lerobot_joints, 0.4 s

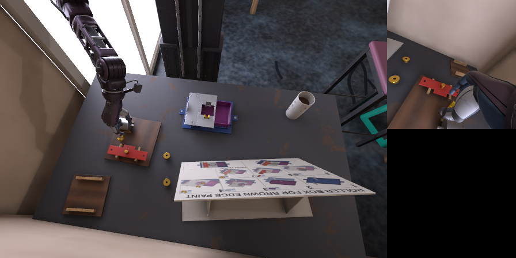R joints -14 39 -35 113 -12 -55 80, 328 -168 91, 6 20 -98, 94 -34 -1, 19, tips 12 17 105, 12 62 105, 5 36 62, -8 34 56, -18 33 50. Torso joints 902. Base. Camera 575 107 694, -41 -7 -91, -14 99 -1
{"j1.pos": -14.2, "j2.pos": 38.6, "j3.pos": -35.1, "j4.pos": 113.2, "j5.pos": -11.8, "j6.pos": -54.6, "j7.pos": 79.9, "grip.pos": 23, "thumb_x.pos": 12.3, "thumb_y.pos": 17.5, "thumb_z.pos": 104.6, "index_x.pos": 12.1, "index_y.pos": 61.5, "index_z.pos": 105.4, "middle_x.pos": 5.4, "middle_y.pos": 36.2, "middle_z.pos": 62.2, "ring_x.pos": -8.4, "ring_y.pos": 33.5, "ring_z.pos": 55.6, "little_x.pos": -18.2, "little_y.pos": 33.1, "little_z.pos": 49.6, "t1.pos": 902.2, "forward.pos": 0.0, "left.pos": 0.0, "turn_left.pos": 0.0}

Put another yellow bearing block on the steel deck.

{"j1.pos": -9.9, "j2.pos": 31.1, "j3.pos": -34.0, "j4.pos": 105.7, "j5.pos": -17.5, "j6.pos": -69.1, "j7.pos": 82.0, "grip.pos": 23, "thumb_x.pos": 12.2, "thumb_y.pos": 17.6, "thumb_z.pos": 104.6, "index_x.pos": 11.8, "index_y.pos": 60.7, "index_z.pos": 105.3, "middle_x.pos": 5.3, "middle_y.pos": 36.8, "middle_z.pos": 61.7, "ring_x.pos": -8.4, "ring_y.pos": 33.6, "ring_z.pos": 55.7, "little_x.pos": -17.9, "little_y.pos": 33.1, "little_z.pos": 49.0, "t1.pos": 902.1, "forward.pos": 0.0, "left.pos": 0.0, "turn_left.pos": 0.0}
